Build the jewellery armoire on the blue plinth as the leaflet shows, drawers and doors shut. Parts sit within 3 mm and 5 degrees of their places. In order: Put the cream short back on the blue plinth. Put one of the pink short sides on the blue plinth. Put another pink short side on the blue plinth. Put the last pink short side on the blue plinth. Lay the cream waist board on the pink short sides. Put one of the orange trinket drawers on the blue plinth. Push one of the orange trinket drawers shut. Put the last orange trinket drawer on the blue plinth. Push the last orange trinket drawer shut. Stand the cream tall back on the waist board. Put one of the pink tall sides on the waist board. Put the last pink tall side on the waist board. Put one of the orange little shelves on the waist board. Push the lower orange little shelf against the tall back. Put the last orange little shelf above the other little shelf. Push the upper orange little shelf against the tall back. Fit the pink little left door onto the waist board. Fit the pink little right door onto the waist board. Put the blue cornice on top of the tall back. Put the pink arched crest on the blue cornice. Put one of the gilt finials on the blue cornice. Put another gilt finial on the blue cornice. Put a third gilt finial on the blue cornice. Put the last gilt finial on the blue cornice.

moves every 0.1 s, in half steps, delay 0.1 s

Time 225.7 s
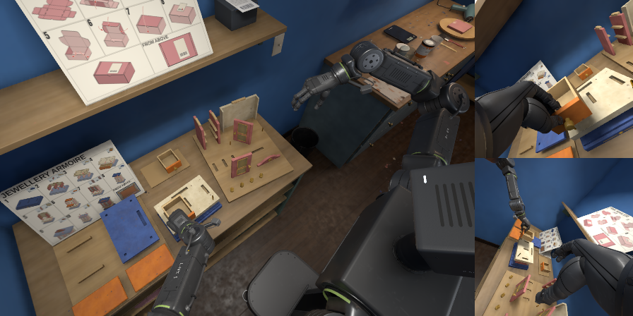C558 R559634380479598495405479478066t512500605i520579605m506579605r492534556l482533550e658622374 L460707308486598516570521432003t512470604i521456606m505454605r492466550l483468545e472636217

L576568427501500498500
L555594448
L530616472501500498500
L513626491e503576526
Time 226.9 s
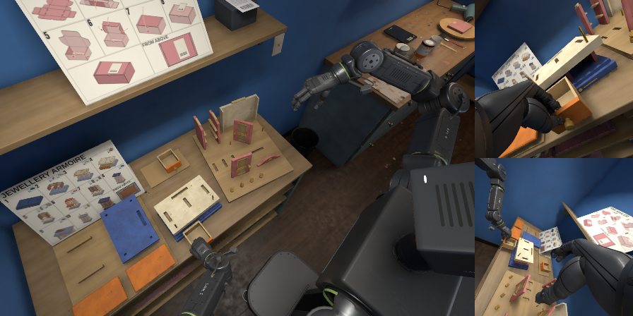C558 R559634380479598495405479478066t512500605i520579605m506579605r492534556l482533550e658622374 L473745296487598516571521432003t512470604i521456606m505454605r492466550l483468545e475658219

hold
hold
L492498507
L484498517502498501500
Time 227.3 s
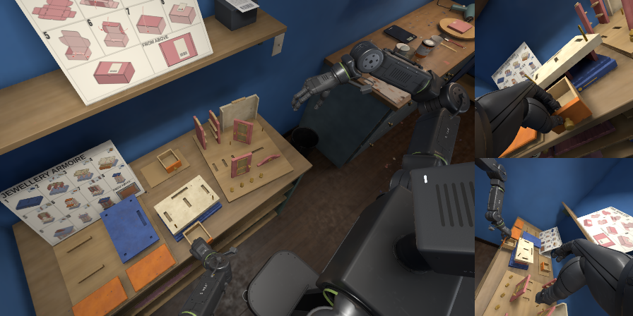C558 R559634380479598495405479478066t512500605i520579605m506579605r492534556l482533550e658622374 L473745296487598516571521432003t512470604i521456606m505454605r492466550l483468545e475658219

L474498528
L469500534
L467500538
L466498540
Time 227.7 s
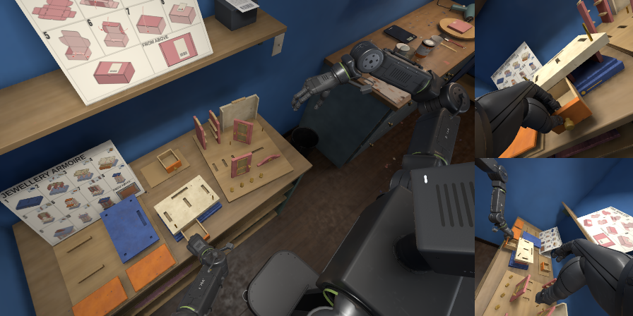C558 R559634380479598495405479479066t512500605i520579605m506579605r492534556l482533550e658622374 L469746301487598517571521433003t512470604i521456606m505454605r492466550l483468545e475658222

L468500536
L472500531e497498531
L481500522e496496527
hold
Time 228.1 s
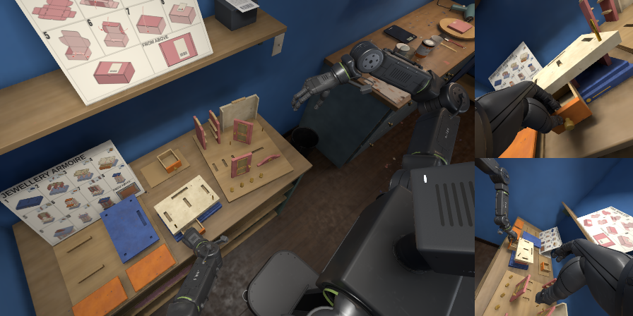C558 R559634380479598495405479478066t512500605i520579605m506579605r492534556l482533550e658622374 L464746306487598517571521433003t512470604i521456606m505454605r492466550l483468545e475659226

hold
hold
hold
Lt504473487i495516492m499513492l499500500
Lt501490497i498506498m500505498l499500500
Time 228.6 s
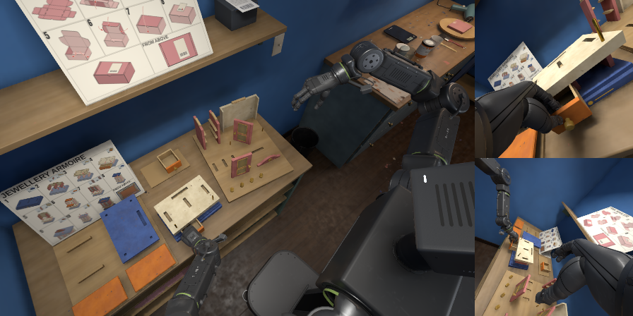C558 R559634380479598495405479478066t512500605i520579605m506579605r492534556l482533550e658622374 L463746308487598517571521433003t512470604i521456606m505454605r492466550l483468545e474658228

L501496498t500501500i500499500m499500500l501500500
L502492496t500501500i501499500m498499500l501500500
L509478491504498500500t500501500i500498500m499498500
L516468485508494502500t500501500i500498500m499498500
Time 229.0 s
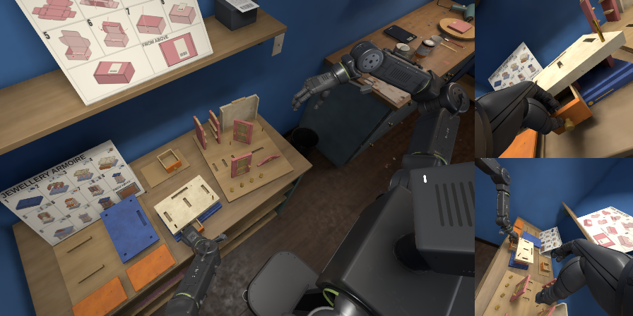C558 R559634380479598495405479479066t512500605i520579605m506579605r492534556l482533550e658622374 L463745308487598517571521433007t512473604i521454606m505452606r492466549l483468545e474658228

L526474477519488507500t501504499i501491500m499495499r500500501l500500501
L535486472528480511500t501510500i500487499m500490500r500500502
L540498470535476514500t501514500i500484499m501485500l500499503
L542504471539472516500t500516500i499483499m501483500r500500502
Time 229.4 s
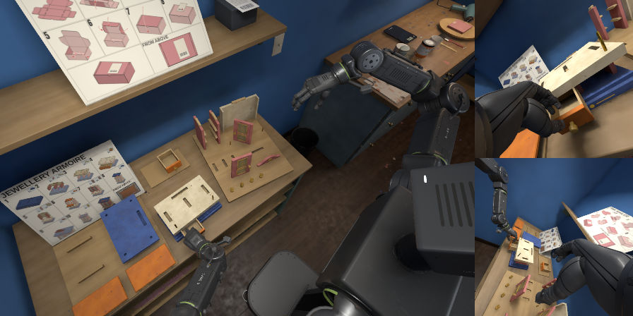C558 R559634380479598495405479478066t512500605i520579605m506579605r492534556l482533550e658622374 L467742305482595525575530441023t512479604i521444606m505444605r492466551l483468546e475659224

L541518473543472517500t500517500i499483500m500482500l500500502
L542534475543472517500t500514500i499485500m500485500r500500502e544586496
L541554477543472517500t500508500l500500502e560602499
L543568478543472517500i500496500r500500502e574614501
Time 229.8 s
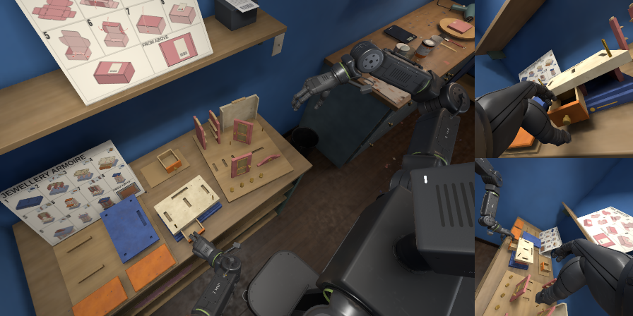C558 R559634380479598495405479479066t512500605i520579605m506579605r492534556l482533550e658622374 L473745301469586541579547460062t512498604i520423606m505424606r492466553l482468549e479669221

L541572479539474516500e582610503
L535566481534476513500r500500502e581596506
L525546485523484508500e559566505
hold
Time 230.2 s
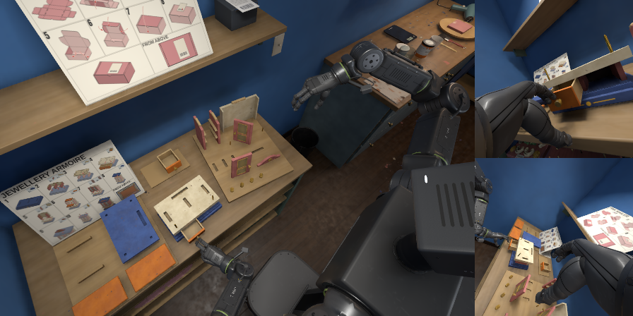C558 R559634380479598495405479478066t512500605i520579605m506579605r492534556l482533550e658622374 L478755299456573552578559482066t512500604i520421606m505421605r492466555l482467550e491686221

L507510494505496503500
hold
hold
hold
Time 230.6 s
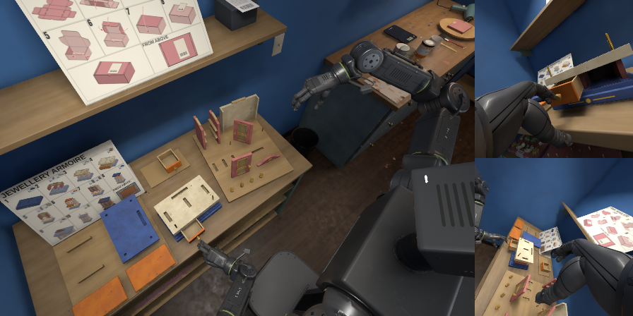C558 R559634380479598495405479479066t512500605i520579605m506579605r492534556l482533550e658622374 L479757298454571554578561487066t512500604i520421606m505421605r492466556l482467550e495690221

L497504501
L493510506e508508502
L483506518e512512503
L471498530e511512505
L461492541e511512509
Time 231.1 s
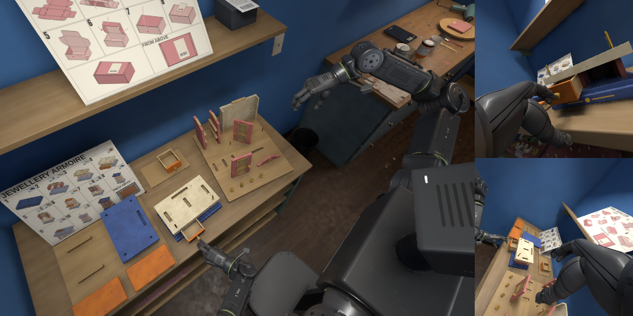C558 R559634380479598495405479479066t512500605i520579605m506579605r492534556l482533550e658622374 L478758299454571554578561487066t512500604i520421606m505421605r492466556l482467550e496691222

L456492548e510512516
L455494550e512512521
L456494548e509510528
L460496543
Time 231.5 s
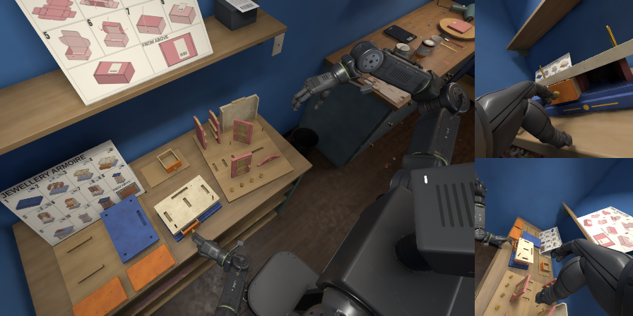C558 R559634380479598495405479479066t512500605i520579605m506579605r492534556l482533550e658622374 L472757307454571554578561487066t512500604i520421606m505421605r492466556l482467550e498693224

L468496536
L478498523
hold
hold
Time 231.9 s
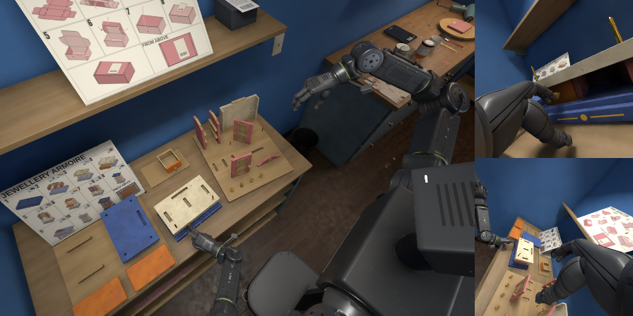C558 R559634380479598495405479478066t512500605i520579605m506579605r492534556l482533550e658622374 L466757313454571554578561487066t512500604i520421606m505421605r492466556l482467550e499694228

hold
hold
L516492479
L528486458498500499500
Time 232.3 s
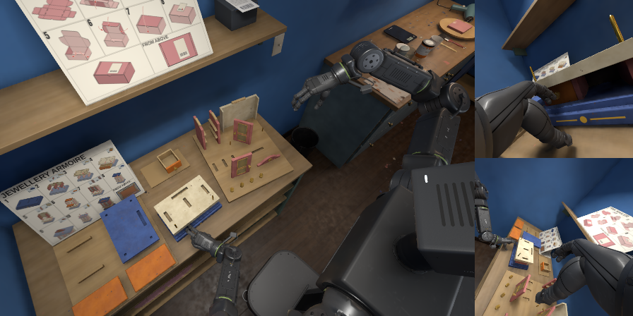C558 R559634380479598495405479478066t512500605i520579605m506579605r492534556l482533550e658622374 L465757314454571554578561487066t512500604i520421606m505421605r492466556l482467550e499694228

L518464431492500494500e489478420
L495444416483500490500
L470424407476500485500
L455414407473500483500
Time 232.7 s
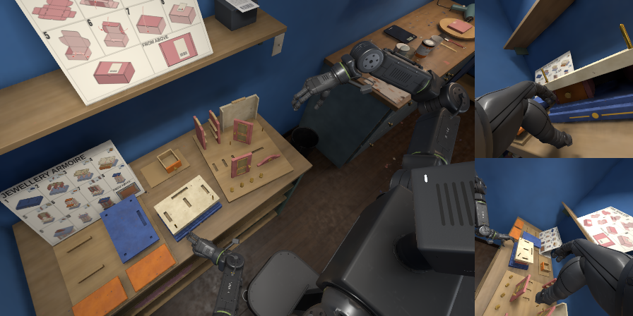C558 R560634380479598495405479478066t512500605i520579605m506579605r492534556l482533550e658622374 L467751304456575549580558484066t512500604i520421606m505421605r492466556l482467550e497691219

L442408416469500481500
L431406426467500480500
L418406444467500480500
L407408459469498481500
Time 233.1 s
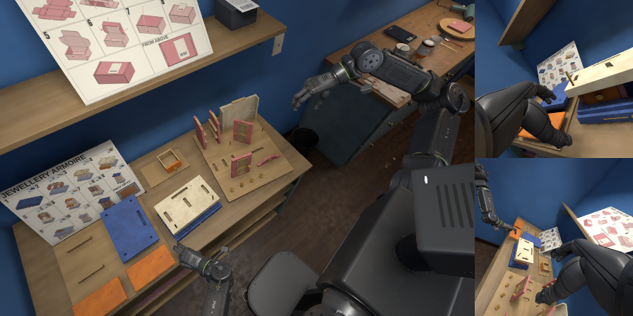C558 R559634380479598495405479478066t512500605i520579605m506579605r492534556l482533550e658622374 L458738290464586536585546475066t512500604i520421606m505421605r492466556l482467550e489677204

L398410477471498482500
L392412490471498482500e463426503
L390418500473500483500
L394424506474500484500
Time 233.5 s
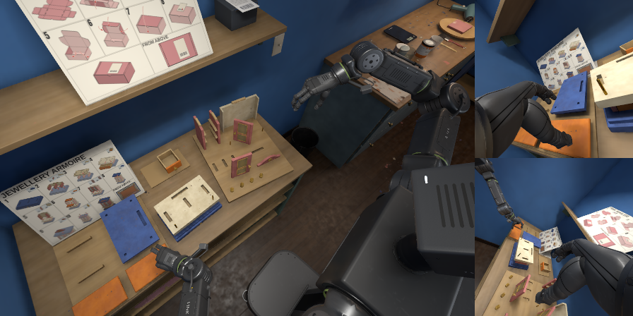C558 R559634380479598495405479479066t512500605i520579605m506579605r492534556l482533550e658622374 L442725286473594520589533469066t512500604i520421606m505421605r492466556l482467550e484663200

L408436508478500485500
L428446509483500490500
L455464506
L478480501495500497500
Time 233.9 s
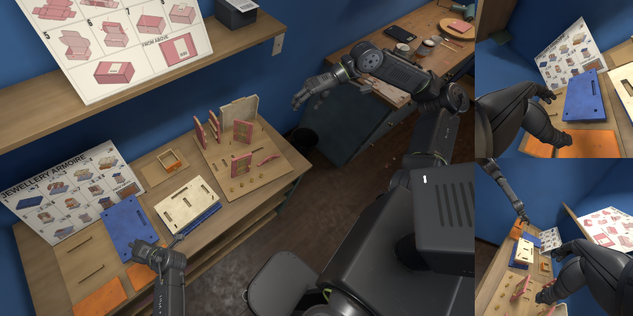C558 R559634380479598495405479479066t512500605i520579605m506579605r492534556l482533550e658622374 L428715287480598509591522466066t512500604i520421606m505421605r492466556l482467550e479657204

hold
hold
hold
hold
hold
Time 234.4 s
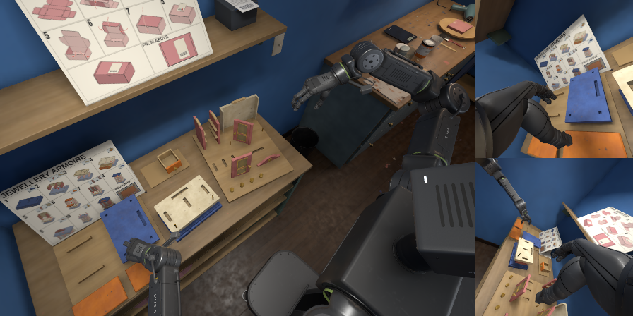C558 R559634380479598495405479478066t512500605i520579605m506579605r492534556l482533550e658622374 L426714288480598508592521466066t512500604i520421606m505421605r492466556l482467550e478656206

hold
L502500501
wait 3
B500500499
B503502492
B508504480
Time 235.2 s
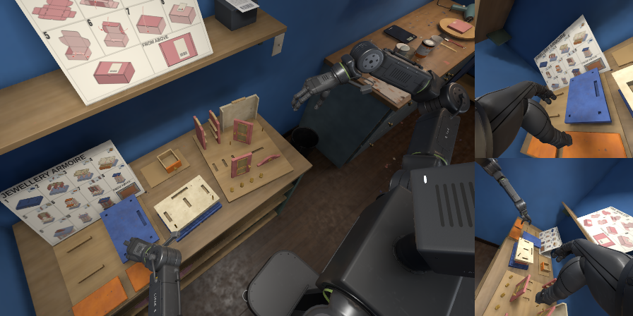C558 R559634380479598495405479479066t512500605i520579605m506579605r492534556l482533550e658622374 L426714288480598508592521466066t512500604i520421606m505421605r492466556l482467550e478656206

B514507465
B519510451
L497502501 B523513439
B527514431
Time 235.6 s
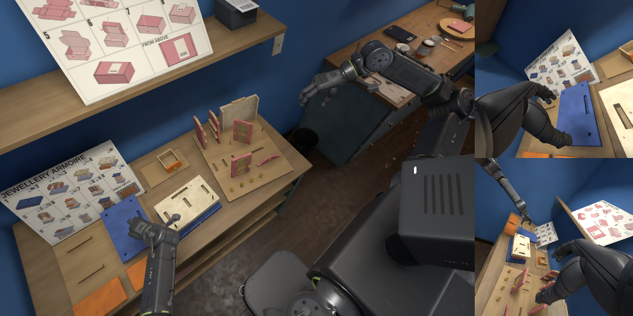C558 R567634385479598498403479490066t512500605i520579605m506579605r492534556l482533550e663622370 L424714309481598510587521455066t512500604i520421606m505421605r492466556l482467550e468656219

B529514426
B530514424
B529514426
B527514430
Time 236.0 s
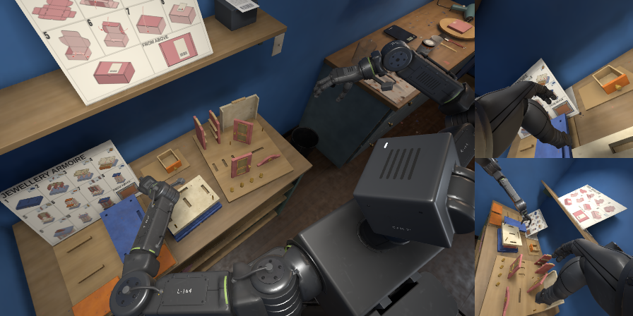C558 R581634393479598502403479511066t512500605i520579605m506579605r492534556l482533550e672622358 L426714349484598514576521438066t512500604i520421606m505421605r492466556l482467550e450656250

B524512438
B520510448
B515508461
B509505476
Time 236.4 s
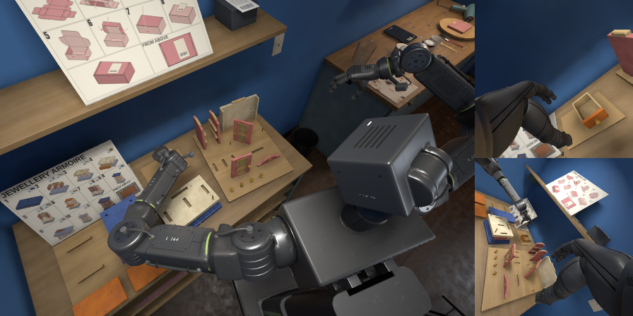C558 R594634397480598506406479527066t512500605i520579605m506579605r492534556l482533550e678622345 L433714380487598516564521426066t512500604i520421606m505421605r492466556l482467550e440656281

B503502490
hold
hold
hold
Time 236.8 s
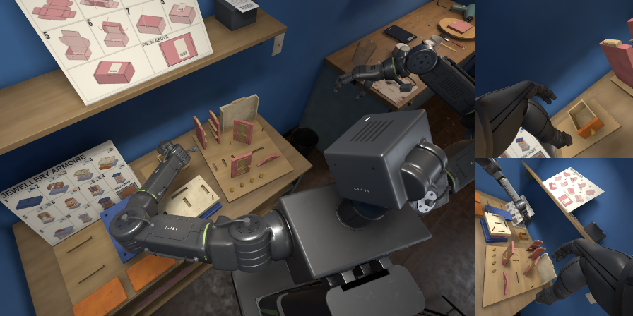C558 R597634397480598506407479530066t512500605i520579605m506579605r492534556l482533550e679622342 L436714385487598516562521424066t512500604i520421606m505421605r492466556l482467550e439656288

hold
L498506504t500499500
L492526507t500493500i500505500m500506500
L484552510t500488500i500511500m500512500
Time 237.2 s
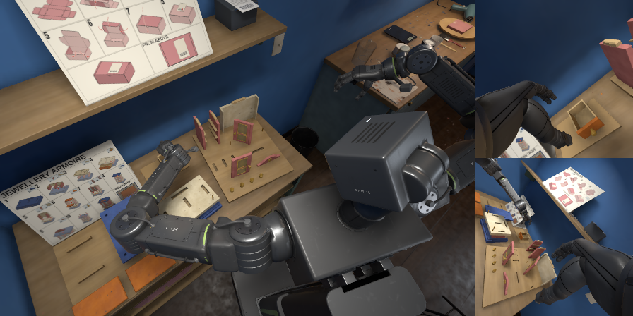C558 R597634397480598506407479530066t512500605i520579605m506579605r492534556l482533550e679622342 L435714385487598516562521424065t512499604i520421606m505421605r492466556l482467550e439656288

L476582520t500488500i500511500m500512500
L468606527t500489500i500511500m500512500
L465618532t500496500m500505500
L465620532t500497500i500505500m500505500
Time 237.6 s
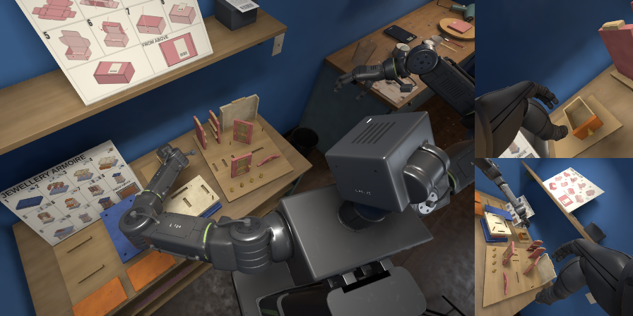C558 R597634397480598506407479530066t512500605i520579605m506579605r492534556l482533550e679622342 L431727389487598516562521424038t512486604i520435606m505436606r492466556l482467550e441661292

L473608525499498502500t500497500i500504500
L480588515t500499500i500501500m500501500e538542546
L490558507t501492499i499506499m500505499r500500499l500500499
Lt500498500i500501500m500501500r499500500l500500499
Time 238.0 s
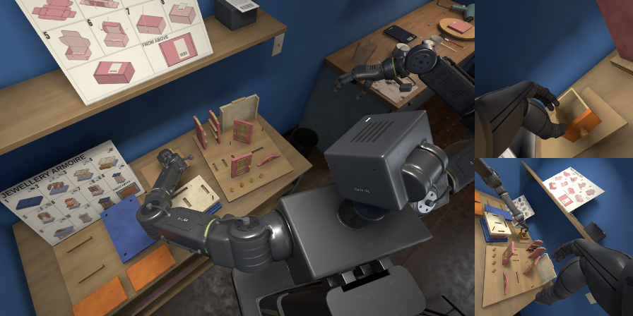C558 R597634397480598506407479530066t512500605i520579605m506579605r492534556l482533550e679622342 L427743393487598516562520424032t512483604i520439606m505439606r492466556l482467550e448670300

Ll501500500
Ll500500501
Li500499500
hold
L499502497t500497500i500504500m500503500
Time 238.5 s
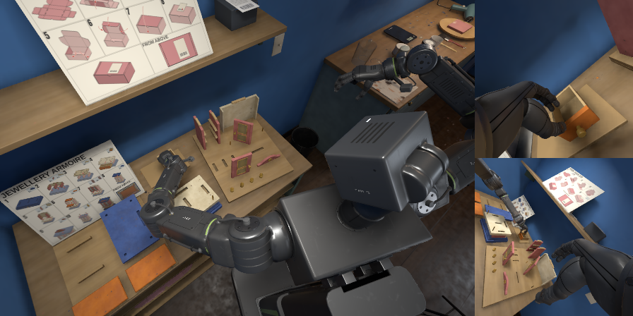C558 R597634397480598506407479530066t512500605i520579605m506579605r492534556l482533550e679622342 L427746393487598516562521425028t512481604i520440606m505440605r491466556l482467550e450672302

L500516496t500495500i500506500m500505500
L501534494t500495500i500506500m500506500
L503546495t500495500i500506500m500506500
L502548496t500496500i500506500m500506500
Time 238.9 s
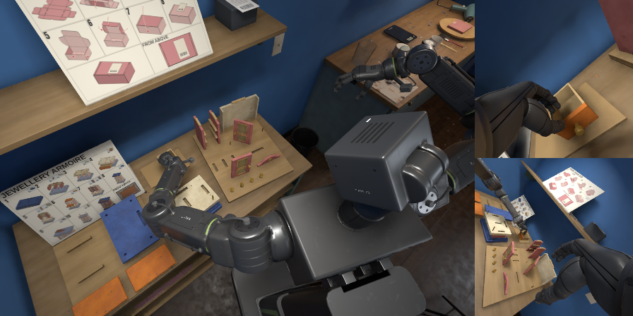C558 R597634397480598506407479530066t512500605i520579605m506579605r492534556l482533550e679622342 L427749393487598516562521425018t513477604i520446606m505446606r491466556l482467550e450673302

L501534498t500496500i500506500m500506500
L501518498t500496500i500506500m500506500
Lt500495500i500506500m500506500
Lt500497500i500506499m500506499
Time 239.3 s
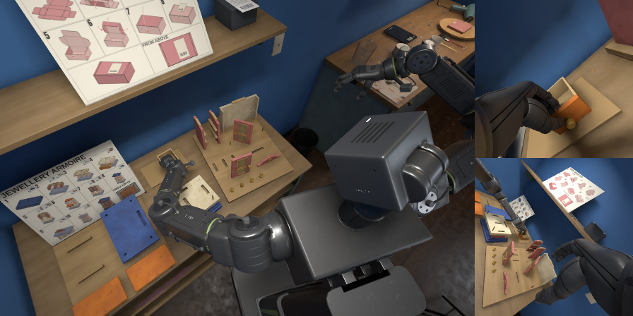C558 R597634397480598506407479530066t512500605i520579605m506579605r492534556l482533550e679622342 L427754393486598516562521425007t513472605i520453606m505452606r491466556l482467550e454676304

Lt501487495i498508496m500506496r500500499l500500499
Lt503473487i496513493m499512492r500500497l501500498
Lt505463479i495517491m498516489
Lt506465480l501500498
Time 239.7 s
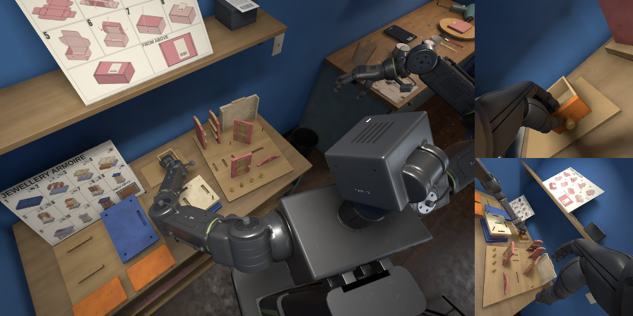C558 R597634397480598506407479530066t512500605i520579605m506579605r492534556l482533550e679622342 L427755393486598516562521425004t512470604i519454605m506454605r491466554l482467549e454677304

Li496519491m498518489r500500498l501500498
Lr500500498
Lr500500498l500500498
hold
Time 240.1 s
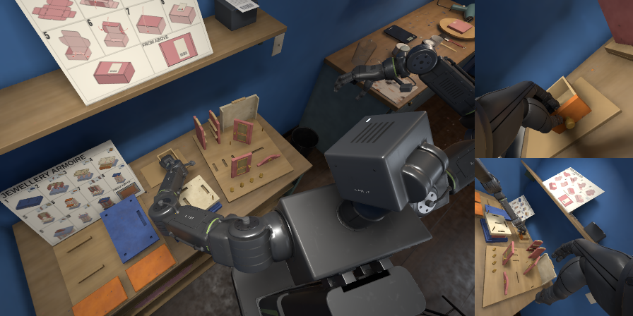C558 R597634397480598506407479530066t512500605i520579605m506579605r492534556l482533550e679622342 L427754393486598516562521425003t512469604i520454606m505454605r491467552l483467547e454677304

Lr500500498l500500498
hold
Li495519490r500499498l500499498
hold
hold
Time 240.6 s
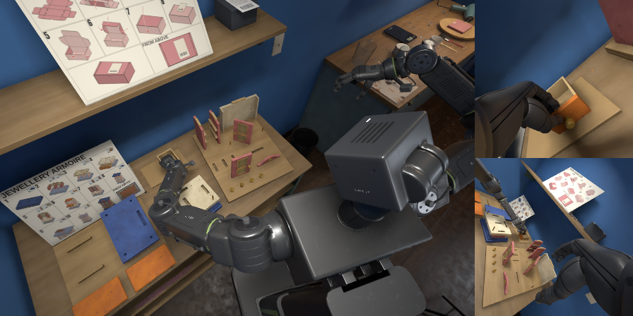C558 R597634397480598506407479530066t512500605i520579605m506579605r492534556l482533550e679622342 L427754393486598516562521425003t512469604i520454606m505454605r492467549l482467544e454676304

hold
Lr500499499l500499499
hold
L501496498
hold
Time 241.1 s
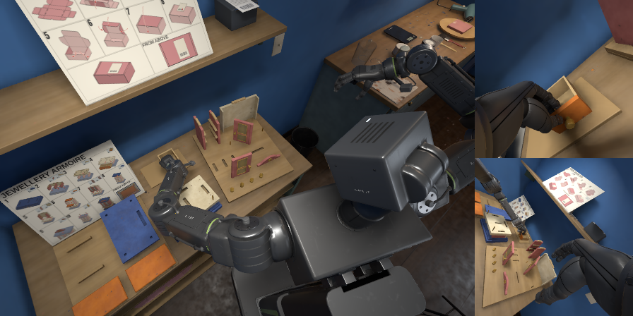C558 R597634397480598506407479530066t512500605i520579605m506579605r492534556l482533550e679622342 L427754393486598516562521425003t512470604i521455605m505454605r492465548l481465543e454676304

Lr500499499
hold
hold
Ll502502502
hold
Ll502502503
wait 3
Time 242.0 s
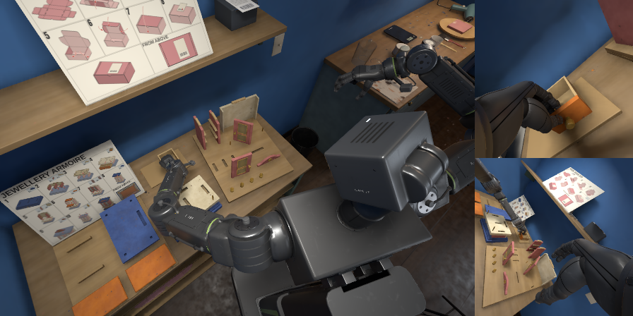C558 R597634397480598506407479530066t512500605i520579605m506579605r492534556l482533550e679622342 L427754393486598516562521425003t512470604i521455605m505454605r492464547l483468546e454676304

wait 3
L502478496501502498500
L507456494501504498500
L522430486501510498500
L541412477500518500500
L558398470500528500500e446436440
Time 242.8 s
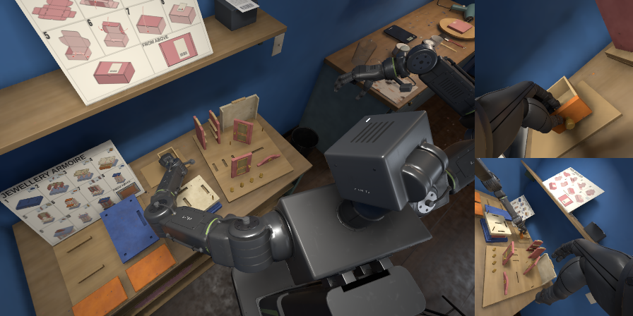C558 R597634397480598506407479530066t512500605i520579605m506579605r492534556l482533550e679622342 L428749393487598516561520423003t512470604i521455605m505454605r492464547l483468546e451674301

L571386465500534500500e448430436
L575382462501536498500e453426439
L578382459501538498500e460428440
L579380462501538498500
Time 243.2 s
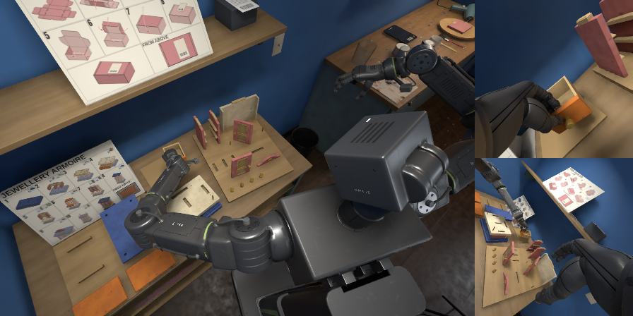C558 R597634397480598506407479530066t512500605i520579605m506579605r492534556l482533550e679622342 L437733388490598518549521415003t512470604i521455605m505454605r492464547l483468546e442664292

L579380462501538498500
L578382461501536498500
L574388464499536497500
L565402468498530499500
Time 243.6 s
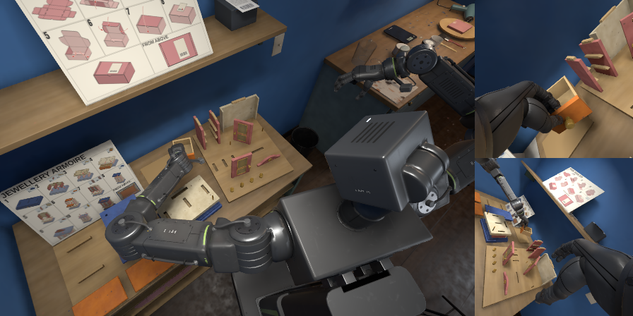C558 R597634397480598506407479530066t512500605i520579605m506579605r492534556l482533550e679622342 L449715383494598520531521407003t512470604i521455605m505454605r492464547l483468546e438653283

L554420474498526499500
L535448481
hold
L507488494
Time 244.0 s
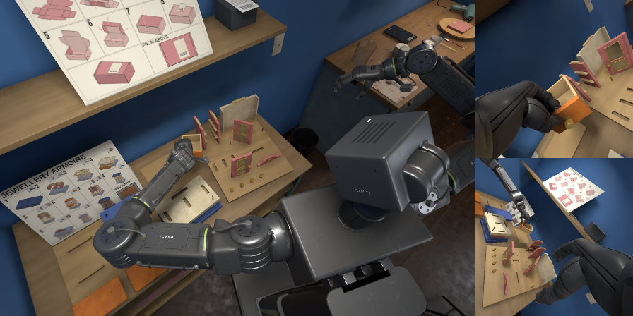C558 R597634397480598506407479530066t512500605i520579605m506579605r492534556l482533550e679622342 L458701378497598520518520404003t512470604i521455605m505454605r492464547l483468546e436647278

hold
hold
hold
B500499502
L501498498 B500496510
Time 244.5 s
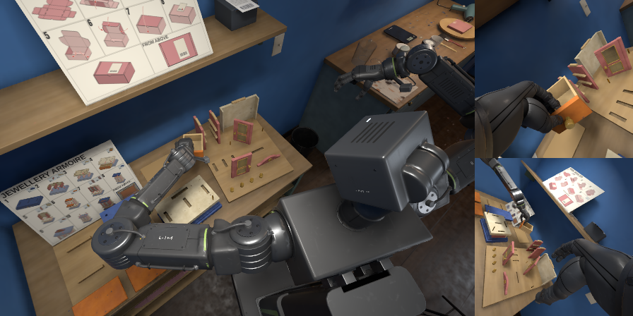C558 R597634397480598506407479530066t512500605i520579605m506579605r492534556l482533550e679622342 L459700378498598520516520403003t512470604i521455605m505454605r492464547l483468546e436647278

B499490522
B499485534
L505496498502502501500 B499480544
B500477553
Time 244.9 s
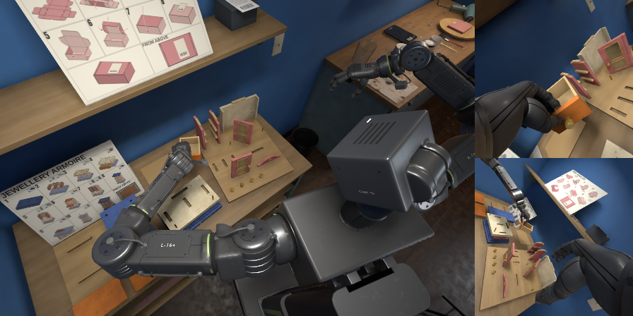C558 R592634399480598505405479524066t512500605i520579605m506579605r492534556l482533550e679622349 L456700372497598520522520404003t512470604i521455605m505454605r492464547l483468546e439647271

B500473562
B500470570
L500500500 B500467575
B500465579
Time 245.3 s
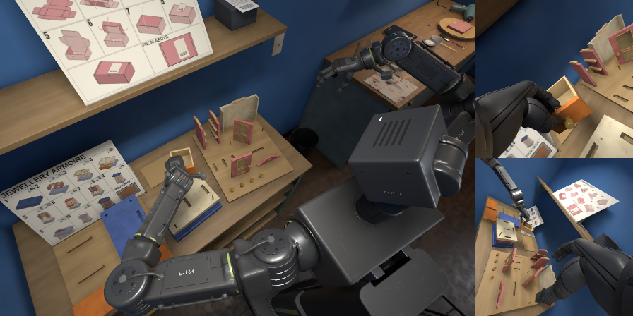C558 R581634405479598502403479508066t512500605i520579605m506579605r492534556l482533550e674622371 L452700355493598520537521409003t512470604i521455605m505454605r492464547l483468546e452647252

B500464581
B500464582
B501465581
B501466578
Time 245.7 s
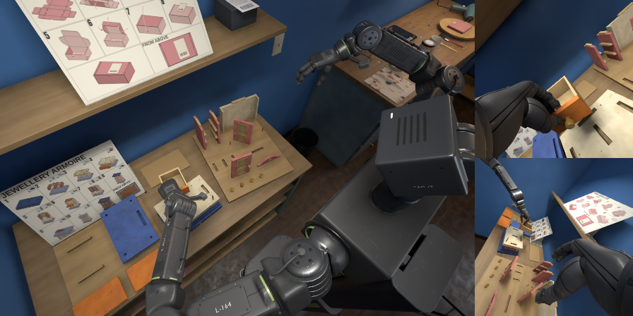C558 R565634410479598497403479485066t512500605i520579605m506579605r492534556l482533550e663622398 L450700331489598518557521421003t512470604i521455605m505454605r492464547l483468546e474647231

B500468573
B500471567
B500475559
B500479550
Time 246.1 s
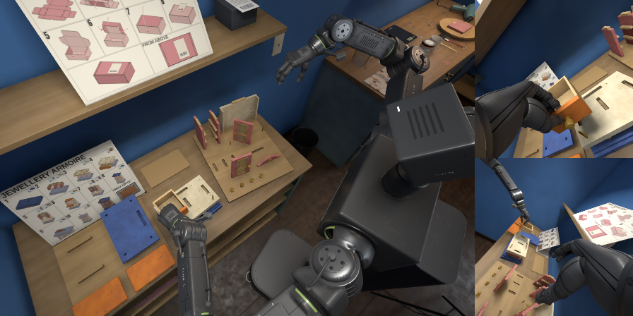C558 R548634411480598492409479464066t512500605i520579605m506579605r492534556l482533550e646622420 L453700310485598515573521435003t512470604i521455605m505454605r492464547l483468546e498647217

B499483540
B499487529
B499492517
hold
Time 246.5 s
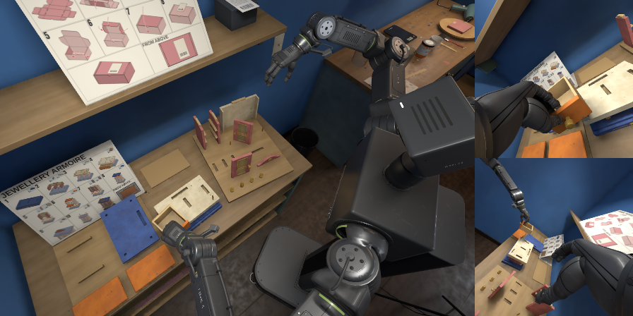C558 R539634410481598490414479453066t512500605i520579605m506579605r492534556l482533550e635622431 L457700297484598513580521444003t512470604i521455605m505454605r492464547l483468546e513647210

hold
hold
hold
hold
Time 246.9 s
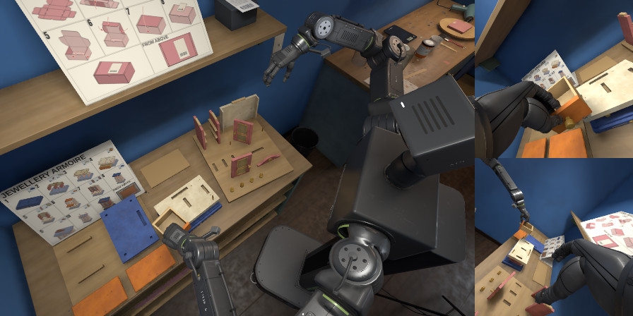C558 R538634409482598490415479453066t512500605i520579605m506579605r492534556l482533550e634622432 L457700296483598513581521445003t512470604i521455605m505454605r492464547l483468546e515647210

hold
L527510508500504500500
L552524517500508500500
L580540526500512500500
